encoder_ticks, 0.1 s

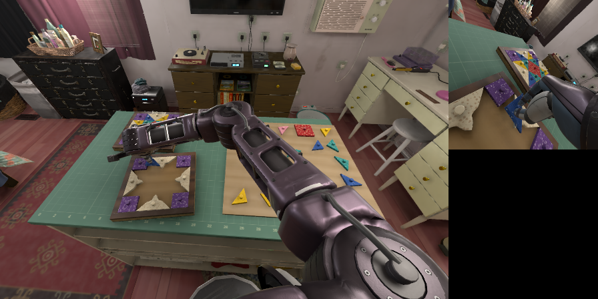R joints 83 12 -103 75 49 -67 85, 605 17 919, 0 0 -100, 99 -13 0, 0, tips 13 30 104, 13 47 106, 5 37 61, -8 34 54, -17 33 49. Torso joints 698. Base. Head -28 48. Camera 116 -32 1419, 59 -32 -74, -47 -88 0
2993,2188,881,2904,2603,1289,3014,0,13,30,104,13,47,106,5,37,61,-8,34,54,-17,33,49,698,0,0,2048,1730,2593

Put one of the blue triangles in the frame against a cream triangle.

2983,2178,879,2886,2597,1300,3008,0,13,31,104,13,45,105,5,37,61,-8,34,55,-18,33,49,699,0,0,2048,1731,2593
